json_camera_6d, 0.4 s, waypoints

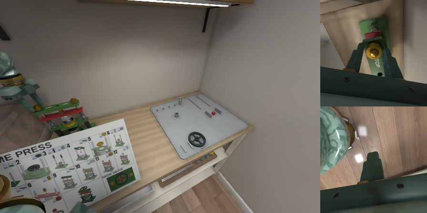R 305 811 512, 11 67 73, 91 -36 19, 0. L -598 0 520, -1 79 61, -1 -61 79, 36. Base. Head 20 38. Camera 1421, 0 -79 -61
{"right": {"position": [0.305, 0.811, 0.512], "rotation": [-0.391, -0.649, 0.652, 0.914, -0.360, 0.190], "gripper": 0.000}, "left": {"position": [-0.598, 0.000, 0.520], "rotation": [-1.000, -0.001, -0.013, -0.010, -0.612, 0.791], "gripper": 0.036}, "base": [0.000, 0.000, 0.000], "head": [0.348, 0.662]}

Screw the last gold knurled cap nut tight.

{"right": {"position": [0.305, 0.811, 0.513], "rotation": [-0.391, -0.649, 0.652, 0.914, -0.359, 0.190], "gripper": 0.000}, "left": {"position": [-0.598, 0.000, 0.520], "rotation": [-0.538, 0.512, -0.670, -0.843, -0.330, 0.425], "gripper": 0.036}, "base": [0.000, 0.000, 0.000], "head": [0.348, 0.662]}
